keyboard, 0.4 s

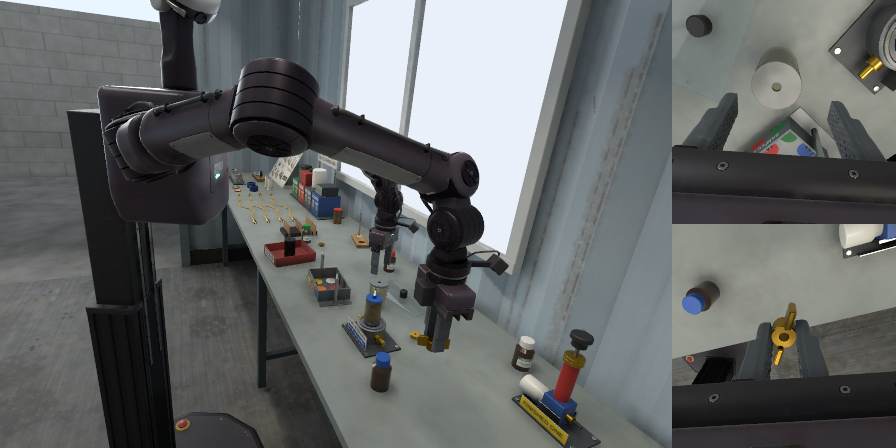R 199 382 532, 0 100 0, 23 0 -97, 20. L 174 475 1021, 0 100 0, -54 0 -84, 80. Base. Camera 626, 2 32 95, 100 -7 0

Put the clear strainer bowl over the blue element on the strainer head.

R> x18 L> d1 f29 w7
